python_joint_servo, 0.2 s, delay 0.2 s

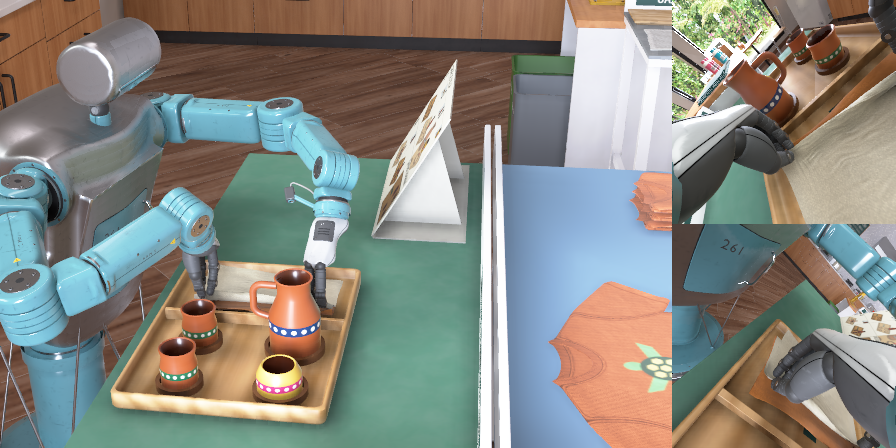R joints 99 57 -72 125 111 -70 -34, 422 -137 40, 1 0 -100, -18 98 0, 0, tips 16 39 123, 21 55 125, 4 51 124. L joints 114 2 -93 56 114 -57 -31, 626 -96 39, 0 0 -100, -17 99 0, 2, tips 14 -45 122, 21 -59 124, 4 -65 124. Torso joints 111. Base. Camera 1124 -1454 866, -29 85 -43, 95 32 -1
right.servo_j([1.727, 0.995, -1.251, 2.187, 1.935, -1.220, -0.601])
right.gripper.move(0.000)
right.move_thumb(0.016, 0.039, 0.123)
right.move_index(0.021, 0.055, 0.125)
right.move_middle(0.004, 0.051, 0.124)
left.servo_j([1.993, 0.029, -1.626, 0.985, 1.987, -1.000, -0.538])
left.gripper.move(0.002)
left.move_thumb(0.014, -0.045, 0.122)
left.move_index(0.021, -0.059, 0.124)
left.move_middle(0.004, -0.065, 0.124)
torso.move(0.111)
base.move(0.000, 0.000, 0.000)

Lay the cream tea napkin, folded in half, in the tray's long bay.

right.servo_j([1.733, 0.994, -1.247, 2.186, 1.941, -1.226, -0.598])
right.gripper.move(0.025)
right.move_thumb(0.015, 0.027, 0.125)
right.move_index(0.021, 0.066, 0.125)
right.move_middle(0.004, 0.067, 0.125)
left.servo_j([1.996, 0.028, -1.622, 0.983, 1.987, -1.002, -0.538])
left.gripper.move(0.024)
left.move_thumb(0.015, -0.027, 0.125)
left.move_index(0.021, -0.066, 0.125)
left.move_middle(0.004, -0.066, 0.124)
